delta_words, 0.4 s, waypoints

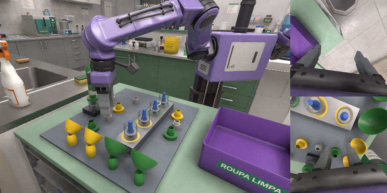R -110 246 421, 1 100 0, -2 0 -100, 42. L 592 89 515, 0 100 0, 98 0 20, 94. Base. Camera 371, 2 44 90, 100 -4 0

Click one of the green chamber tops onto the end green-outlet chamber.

R left 65 down 27 away 29 ccw 18 L right 1 B500500500
